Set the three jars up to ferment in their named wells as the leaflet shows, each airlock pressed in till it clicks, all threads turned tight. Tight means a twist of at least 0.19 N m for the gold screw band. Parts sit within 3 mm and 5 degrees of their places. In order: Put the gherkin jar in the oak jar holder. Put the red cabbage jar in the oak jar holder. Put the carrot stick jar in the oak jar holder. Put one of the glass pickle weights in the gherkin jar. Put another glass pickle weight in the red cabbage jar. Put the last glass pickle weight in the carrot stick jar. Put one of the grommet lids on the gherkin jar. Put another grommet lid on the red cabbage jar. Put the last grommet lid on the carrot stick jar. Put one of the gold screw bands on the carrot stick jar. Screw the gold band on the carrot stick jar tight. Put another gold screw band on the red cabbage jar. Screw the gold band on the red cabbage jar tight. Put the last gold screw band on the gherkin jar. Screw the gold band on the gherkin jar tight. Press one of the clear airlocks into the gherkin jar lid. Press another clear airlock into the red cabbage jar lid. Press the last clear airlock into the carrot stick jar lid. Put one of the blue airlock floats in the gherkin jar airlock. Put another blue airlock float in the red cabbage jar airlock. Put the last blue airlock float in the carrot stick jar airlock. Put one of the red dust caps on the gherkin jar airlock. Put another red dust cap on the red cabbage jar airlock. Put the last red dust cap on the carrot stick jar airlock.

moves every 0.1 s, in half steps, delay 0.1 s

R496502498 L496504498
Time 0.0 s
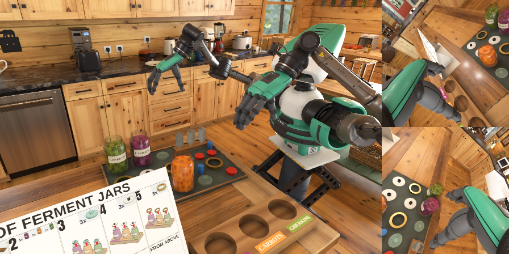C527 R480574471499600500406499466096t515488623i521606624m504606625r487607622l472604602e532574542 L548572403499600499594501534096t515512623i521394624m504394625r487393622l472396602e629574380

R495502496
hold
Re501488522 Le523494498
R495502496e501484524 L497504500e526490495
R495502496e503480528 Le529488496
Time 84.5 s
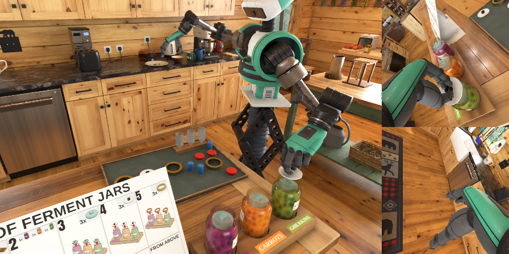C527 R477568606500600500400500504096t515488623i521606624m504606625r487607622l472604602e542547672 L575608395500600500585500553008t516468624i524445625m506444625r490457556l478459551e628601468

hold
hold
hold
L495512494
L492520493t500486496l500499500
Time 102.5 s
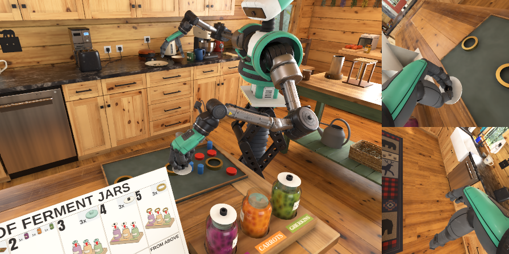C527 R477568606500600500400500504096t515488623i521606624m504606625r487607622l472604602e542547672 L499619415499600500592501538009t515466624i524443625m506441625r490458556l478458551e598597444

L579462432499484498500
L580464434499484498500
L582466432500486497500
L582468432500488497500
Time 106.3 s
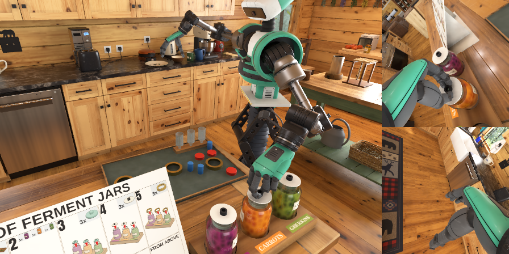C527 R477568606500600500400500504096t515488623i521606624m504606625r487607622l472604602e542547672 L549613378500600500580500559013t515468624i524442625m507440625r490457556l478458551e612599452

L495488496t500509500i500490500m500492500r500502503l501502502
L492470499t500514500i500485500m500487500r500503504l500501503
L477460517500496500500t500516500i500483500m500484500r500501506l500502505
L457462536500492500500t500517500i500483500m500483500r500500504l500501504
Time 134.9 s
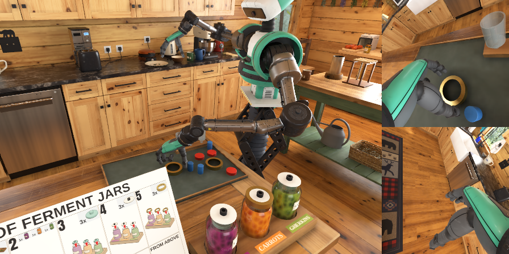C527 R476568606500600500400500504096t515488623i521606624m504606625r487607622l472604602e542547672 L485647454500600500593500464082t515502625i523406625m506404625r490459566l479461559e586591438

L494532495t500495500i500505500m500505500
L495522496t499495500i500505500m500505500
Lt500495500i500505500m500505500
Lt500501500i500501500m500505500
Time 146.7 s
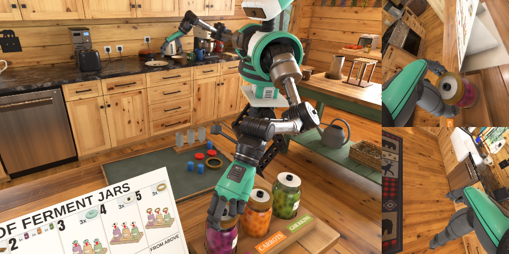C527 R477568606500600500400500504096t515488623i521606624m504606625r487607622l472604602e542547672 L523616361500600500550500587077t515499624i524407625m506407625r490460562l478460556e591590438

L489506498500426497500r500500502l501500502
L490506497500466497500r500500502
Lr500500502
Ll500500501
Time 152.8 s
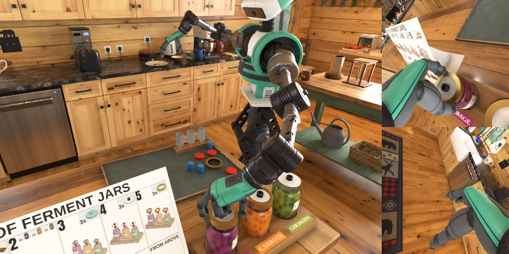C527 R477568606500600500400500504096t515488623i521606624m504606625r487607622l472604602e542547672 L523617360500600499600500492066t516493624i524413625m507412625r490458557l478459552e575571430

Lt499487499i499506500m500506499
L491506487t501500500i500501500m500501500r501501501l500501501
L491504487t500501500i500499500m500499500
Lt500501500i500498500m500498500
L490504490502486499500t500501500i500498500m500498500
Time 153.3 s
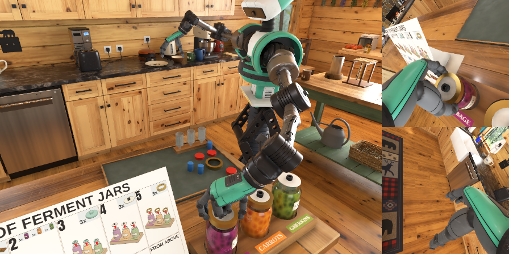C527 R476568606500600500400500504096t515488623i521606624m504606625r487607622l472604602e542547672 L522617361500600499600500492069t517496624i524412625m507411625r491459558l478460552e576571430

L490506493502460499500t499502500i500497500m500497500e555560514
L495506494502440499500t499504500i500497500m500497500r500501502l501500502e566580526
L502502493500426500500r499501504l501502503
L501502494500410500500t499500501i499499500l500501505
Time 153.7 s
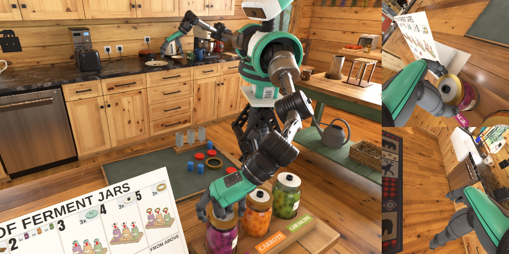C527 R477568606500600500400500504096t515488623i521606624m504606625r487607622l472604602e542547672 L522617360500600500598500522078t515500624i524408626m507408625r491460559l479460554e585583434

L498504497500396500500
L494506499502390499500t500498500r500500502l500499503
L492508499502390499500r500500502l501500502
L489508498499392498500r500500502
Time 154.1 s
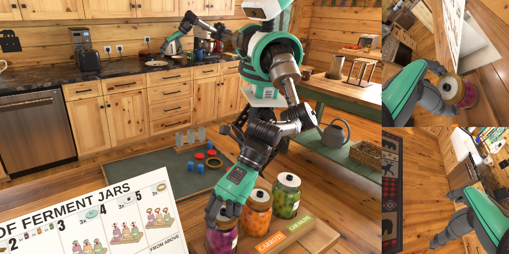C527 R477568606500600500400500504096t515488623i521606624m504606625r487607622l472604602e542547672 L523616360500600500566500575078t515500625i523407625m507407625r490460562l478461558e589590438

L489508498499408498500r500500502
L490506497499446498500r500500502
hold
L495506496502498499500r500499501
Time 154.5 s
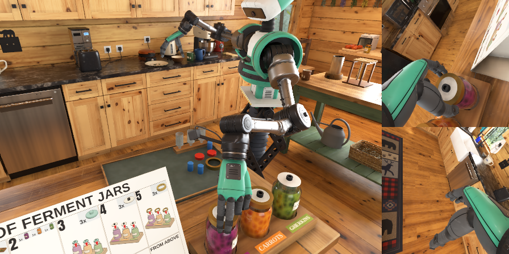C527 R476568606500600500400500504096t515488623i521606624m504606625r487607622l472604602e542547672 L523616360500600499510501600077t515499624i523407625m507407625r490460565l479461559e584592439

hold
Lt500495500i500504500m500504500
L492504499t500494500m500505500
L490504500t500494500i500504500m500505500
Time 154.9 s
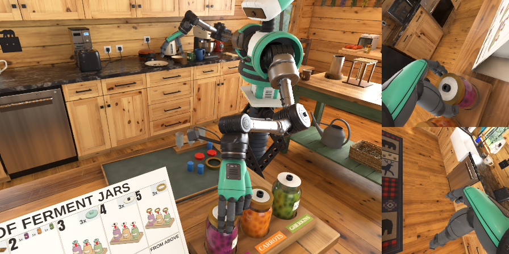C527 R477568606500600500400500504096t515488623i521606624m504606625r487607622l472604602e542547672 L523616360500600500509500600072t515497624i523410625m507410625r490460566l479461559e584591439

L492506499t500500501i500505500m500505500
L493508498502516499500t500496501i500501500m500502500
L495510496503556500500t501486500i500505500m500506499r500500498l500499499
L495510496503592500500t501476498i500509500m500509499r500500497l500500497
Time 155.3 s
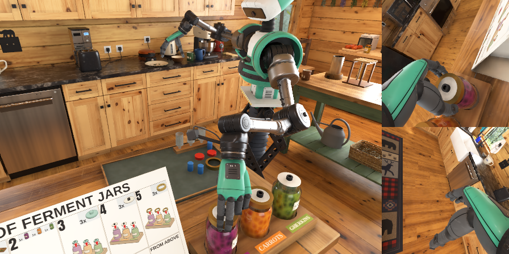C527 R476568606500600500400500504096t515488623i521606624m504606625r487607622l472604602e542547672 L523616361500600500512500599070t515496625i523411625m506412626r490460566l479461559e584591439

L496508495501608502500t501475497i499511500m500512498r500500497
L495508494500610503500i499512500r500500497l501500497
L494510492500610503500m500513498r500500497
L494510492501606502500r500500497l501499498
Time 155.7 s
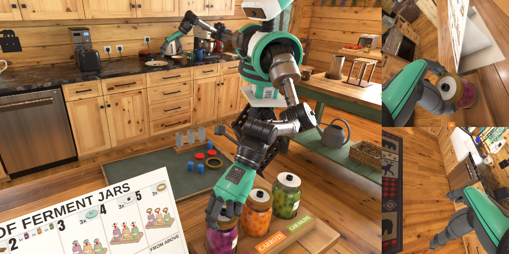C527 R477568607500600500400500504096t515488623i521606624m504606625r487607622l472604602e542547672 L523617361500600500580500560066t516493624i524412625m506412625r490460562l479461556e588587436

L488510491501590502500r500500497l500500498
L487512489501576502500
L491512487500564500500t499476498r500499497l500500498
L492510486500540500500
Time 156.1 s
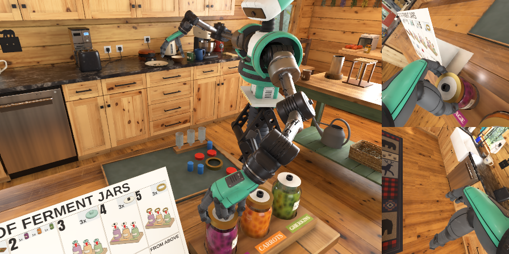C527 R477568607500600500400500504096t515488623i521606624m504606625r487607622l472604602e542547672 L523617360500600500600500503066t517494624i524413625m507413625r490460559l479461553e577573430

hold
Lt498475498m500511499r499499499l500499499
hold
Lt498482499i499507500m500508499
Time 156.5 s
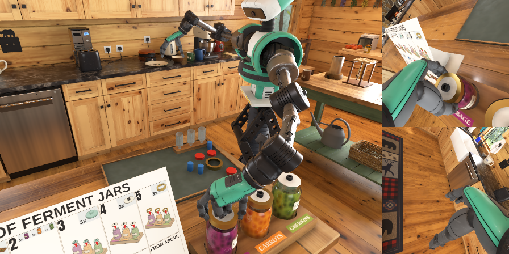C527 R477568606500600500400500504096t515488623i521606624m504606625r487607622l472604602e542547672 L523617360500600499600500492066t516494624i524413625m507413625r490458557l479460551e575571430

L492508486t500495500i500502500m500503500r501500500l500501500
Lt501501500i500499500m500500499
L491506487t501501500i500499500m500499500
L490506490501494502500t500502500i500498500m500498500
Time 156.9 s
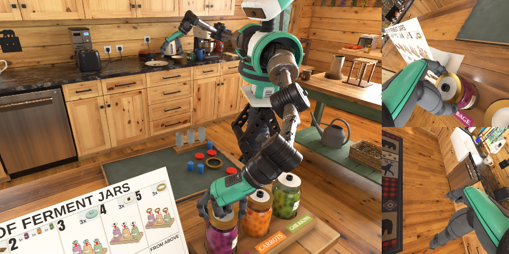C527 R476568606500600500400500504096t515488623i521606624m504606625r487607622l472604602e542547672 L523617360500600499600500492069t516496624i524412625m507412625r491458557l478460551e575571430

L490506493503470500500t500502500i500497500m500498500e546552516
L495506494502444499500t500503500i500496500m500496500e565580527
R496502498 L502502493502424499500t501502500i500498500
L502502496500408497500
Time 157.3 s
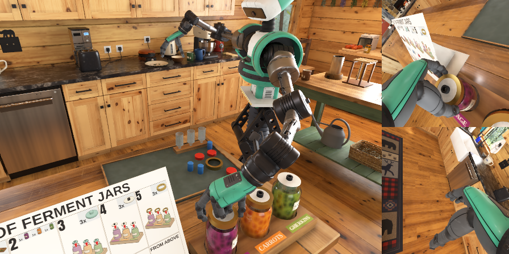C527 R477568606500600500400500504096t515488623i521606624m504606625r487607622l472604602e542547672 L522617361500600500599500511076t516500624i524408625m507409625r491458557l478460551e580579432

L498504497499398498500t499500500r500502503l501501502
L493506498500392500500t499499500r499501506l501501505
L493506498500390500500l500500504
L492506499500390500500t499499500r499500503l500501503
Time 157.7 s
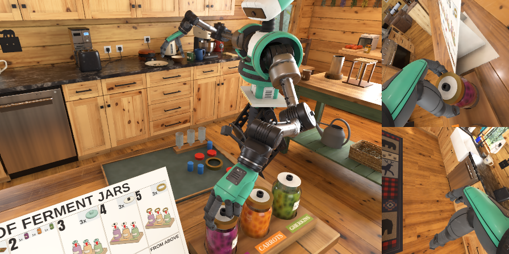C527 R477568606500600500400500504096t515488623i521606624m504606625r487607622l472604602e542547672 L523617361500600500569500573078t516501624i524408625m507407625r491460560l479461554e588591439

L489506498499400498500r500500502l500499503
L489506498499438498500r500500502l500499503
Lr500500502
Lr500500502
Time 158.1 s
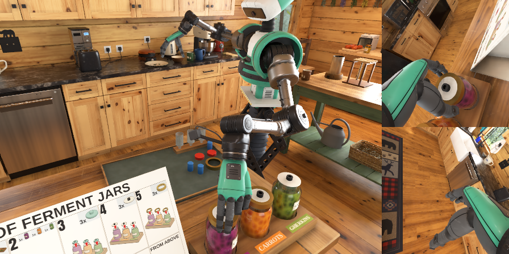C527 R476568606500600500400500504096t515488623i521606624m504606625r487607622l472604602e542547672 L523616361499600499510501599078t515500624i524408625m507407625r490460564l478461558e583593440

L495506496502500499500
Lr500500501
Lt500495500i500503500m500504500
L490504497t500494500i500505500m500505500
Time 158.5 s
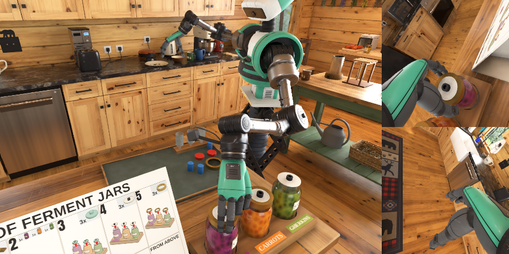C527 R477568606500600500400500504096t515488623i521606624m504606625r487607622l472604602e542547672 L523617361500600500508500600077t515500624i524408625m507407625r490460566l478460559e583593439

Lt500494500m500505500
Lt500499500i500505500m500505500
L493506498t500491500i499504500m500504500
Lt501475499i499510500m500510499r500500498l501500498
L493508498t502461494i498517499m499517497r500500497
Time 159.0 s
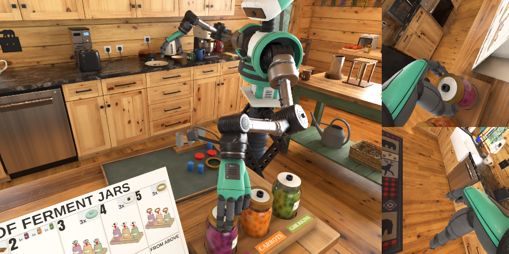C527 R477568606500600500400500504096t515488623i521606624m504606625r487607622l472604602e542547672 L523616361500600500509500600067t515494624i524412625m507412625r490460565l479460559e583592439

L493512498t503459492i498520498m499519496r500500497l501500497
L494516495502510499500t503459491i498521498m500521496r500500497
L495518494503548500500r500500497l500500498
L495518494503588500500r500500497l500500498
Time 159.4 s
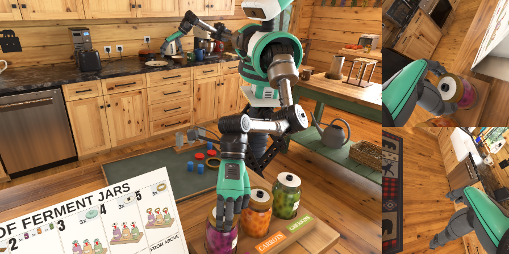C527 R477568607500600500400500504096t515488623i521606624m504606625r487607622l472604602e542547672 L522617361500600500514500599065t515493624i523413625m506412625r490460562l479460556e583593439

L498518494502608499500r500500497l500499498
L497518492500610500500
L494518492501612502500i499522498r500499498l500499498
L492518493503608500500t498460491r500499498l500499498
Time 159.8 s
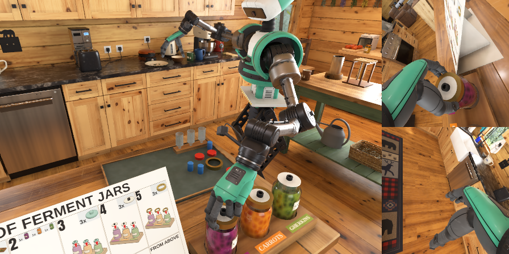C527 R477568607500600500400500504096t515488623i521606624m504606625r487607622l472604602e542547672 L523617360500600500577500564065t520493624i523412625m506413625r490460559l479459553e588591438

L490520493503594500500t495460491m501519496
L488520491501580502500
L490520490501570502500t495460491r499499499l500500499
L493520490500548500500
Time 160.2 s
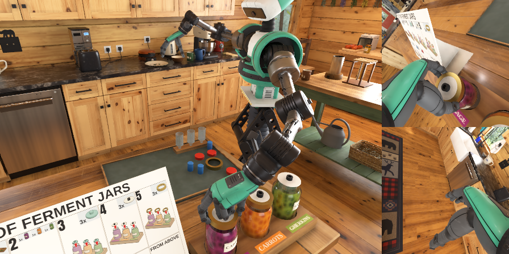C527 R477568607500600500400500504096t515488623i521606624m504606625r487607622l472604602e542547672 L522617360500600499600500507065t520493624i523413625m506414625r490459557l478459552e581578432

L495518489t493459491i500520498m501518497r500498499
hold
L493518488502504499500
hold
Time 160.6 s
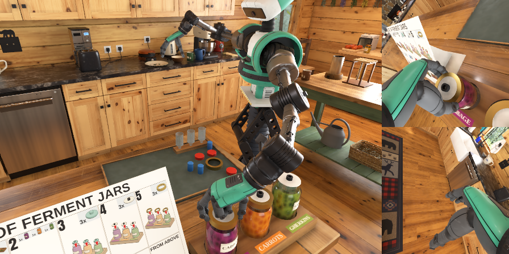C527 R477568607500600500400500504096t515488623i521606624m504606625r487607622l472604602e542547672 L523617360499600499600500494065t518493624i524413625m506414625r490457556l478459551e575572430

hold
L493516488t497465494i499517499m500516497
L493512488t497485499i500507500m500507499
Lt500501500i500499500m500500501
L493510488t500501500i500499500m500499500
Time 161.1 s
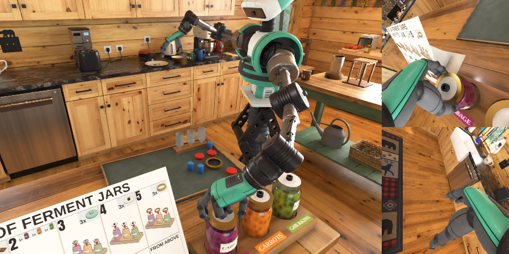C527 R477568607500600500400500504096t515488623i521606624m504606625r487607622l472604602e542547672 L523617360500600499600500493067t517494624i524413625m506413625r490457556l478459551e575571430

L495508489t500501500i500498500m500498500
Lt500501500i500498500m500498500
L493506488t500503500i500496500m500496500
L492502489t499508500i500492500m500491500r500501502l501502503
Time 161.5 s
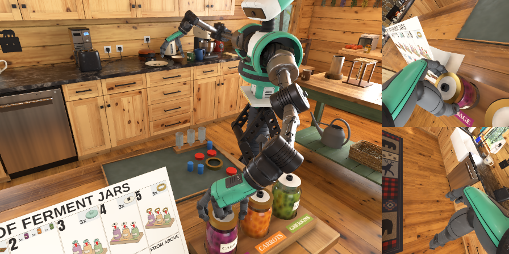C527 R477568606500600500400500504096t515488623i521606624m504606625r487607622l472604602e542547672 L523617360500600499600500492073t518497624i524409625m506409625r490457556l478459551e575572430

L491486487t498509500i499491500m500490500r500502506l501502505
L490468490t498506500i499495500m500494500r500501504l500501504
L480446500500504500500t499501500m500499500r500503504l500500502
L467434516502508499500t499499500i500501500r500502504l500500502
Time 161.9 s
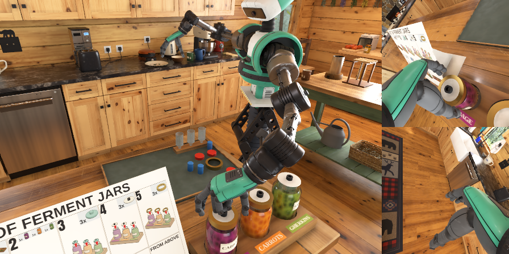C527 R477568606500600500400500504096t515488623i521606624m504606625r487607622l472604602e542547672 L522612361500600499600500492090t516506624i523401625m506400625r490459561l478461555e576571430

L448430538503512500500
L434436556503514500500l500500502
L429448569502514499500r500499501
L427456576502512499500r500499501l500500502
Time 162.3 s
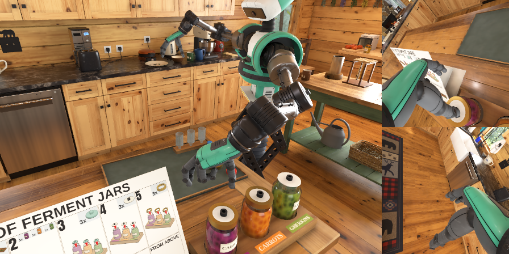C527 R477568606500600500400500504096t515488623i521606624m504606625r487607622l472604602e542547672 L513597371500600499599500483089t515505624i524402625m506401625r490461564l478461558e577570430

L428464580503512500500r500499501
L428468585504512502500l501500501e508522507
L430476591503514500500
L433482594501514502500
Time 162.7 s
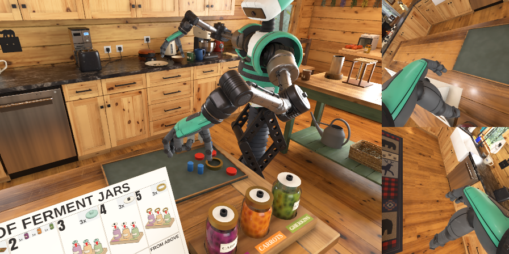C527 R477568606500600500400500504096t515488623i521606624m504606625r487607622l472604602e542547672 L500589389500600500597500475088t515505624i524402625m506401625r490460566l479461559e576573431

L433490599503514500500
L436496599503512500500
L439502602503512500500
L444508603504512502500
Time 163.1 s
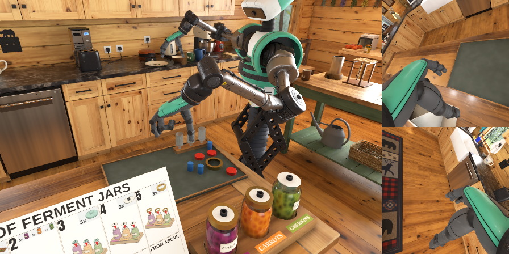C527 R477568606500600500400500504096t515488623i521606624m504606625r487607622l472604602e542547672 L488587413501600499594499466088t515505624i524402625m506401625r490460566l479461559e572576432

L448514605504514502500
L454522606501514502500
L458528605501512502500
L462532604503512500500e508528511
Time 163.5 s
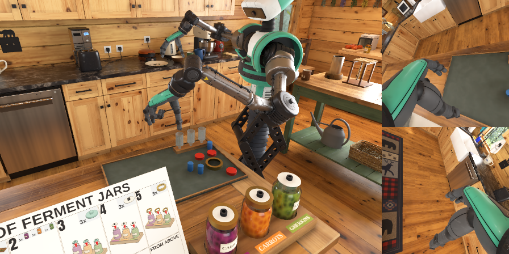C527 R477568606500600500400500504096t515488623i521606624m504606625r487607622l472604602e542547672 L480590432500600499591499458088t515505624i524402625m506401625r490460566l479461559e569580434

L467536604503512500500
L470542604503512500500
L474548603503512500500
L479550603503512500500
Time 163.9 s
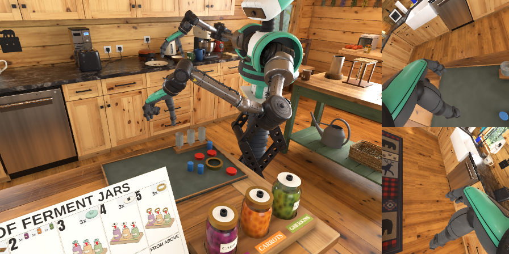C527 R477568606500600500400500504096t515488623i521606624m504606625r487607622l472604602e542547672 L475597454500600500587499451088t515505624i524402625m506401625r490460566l479461559e566585438

L485552601503512500500
L486556599501512502500
L489560597501512502500
L491560593503512500500
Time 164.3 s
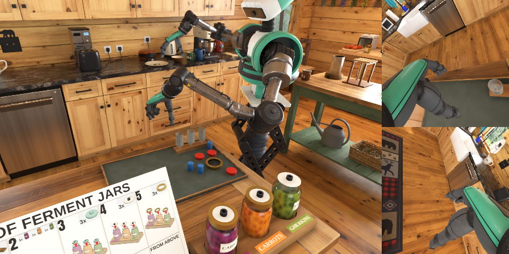C527 R477568606500600500400500504096t515488623i521606624m504606625r487607622l472604602e542547672 L472607476500600500582500443088t515505624i524402625m506401625r490460566l479461559e563592443

L494558584502512499500
L495552571500510500500
L496540552500506500500
L496530535501504502500
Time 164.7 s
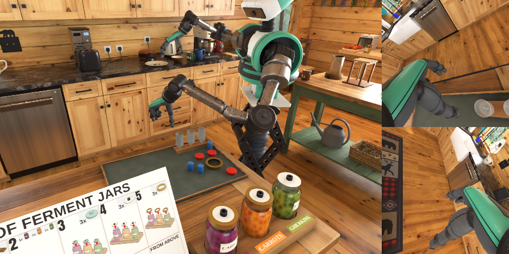C527 R476568606500600500400500504096t515488623i521606624m504606625r487607622l472604602e542547672 L472619494501600500577499437088t515505624i524402625m506401625r490460566l479461559e560599450

L496518515
hold
hold
hold
hold
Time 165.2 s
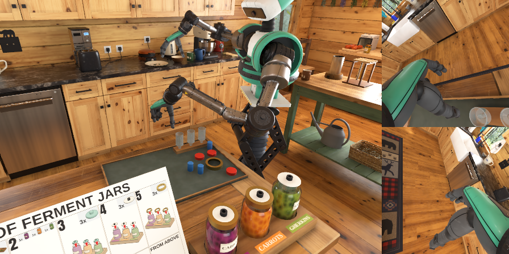C527 R477568606500600500400500504096t515488623i521606624m504606625r487607622l472604602e542547672 L472621496500600500577500436088t515505624i524402625m506401625r490460566l479461559e560600451

L494502499
hold
L495502496
hold
hold
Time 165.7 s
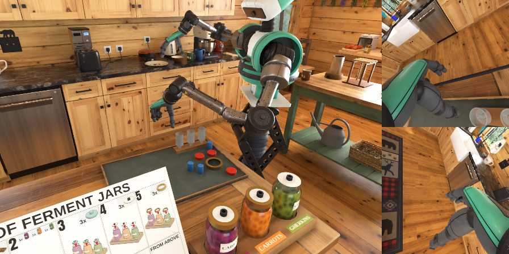C527 R477568606500600500400500504096t515488623i521606624m504606625r487607622l472604602e542547672 L472620496500600500577500436088t515505624i524402625m506401625r490460566l479461559e560599451

hold
B500500503
B498503513
B495506528
B491510543
